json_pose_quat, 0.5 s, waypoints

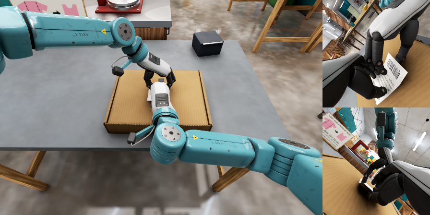R 529 11 93, 67 3 -74, 74 3 67, 22, tips 15 28 124, 21 64 126, 4 64 125. L 580 9 82, 9 1 -100, 0 100 1, 35, tips 15 -21 125, 21 -72 125, 4 -72 125. Base. Head 0 52. Camera 171 0 486, 62 0 -79, 0 -100 0
{"right": {"position": [0.529, 0.011, 0.093], "rotation": [0.248, 0.647, 0.674, 0.257], "gripper": 0.022, "thumb": [0.015, 0.028, 0.124], "index": [0.021, 0.064, 0.126], "middle": [0.004, 0.064, 0.125]}, "left": {"position": [0.580, 0.009, 0.082], "rotation": [0.047, -0.002, 0.999, 0.004], "gripper": 0.035, "thumb": [0.015, -0.021, 0.125], "index": [0.021, -0.072, 0.125], "middle": [0.004, -0.072, 0.125]}, "base": [0.000, 0.000, 0.000], "head": [0.001, 0.908]}

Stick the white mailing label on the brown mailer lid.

{"right": {"thumb": [0.015, 0.027, 0.125], "middle": [0.005, 0.064, 0.125]}, "left": {"position": [0.580, 0.009, 0.078], "thumb": [0.015, -0.021, 0.124]}}
